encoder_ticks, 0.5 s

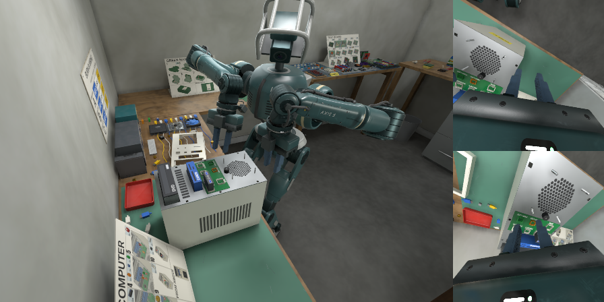R joints 120 -2 -101 76 -73 77 -119, 477 109 308, 30 11 -95, -27 96 2, 31. L joints 124 56 -103 97 111 -103 36, 439 297 326, -1 0 -100, 10 100 0, 29. Torso joints 341. Base. Camera 892 563 759, -56 -57 -60, -72 69 2
3418,2025,904,2916,1213,2919,700,31,3461,2683,874,3150,3311,872,2454,29,341,0,0,2048

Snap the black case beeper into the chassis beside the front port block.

3462,2215,914,3087,1335,3029,830,31,3398,2478,884,3050,3324,946,2463,29,341,0,0,2048
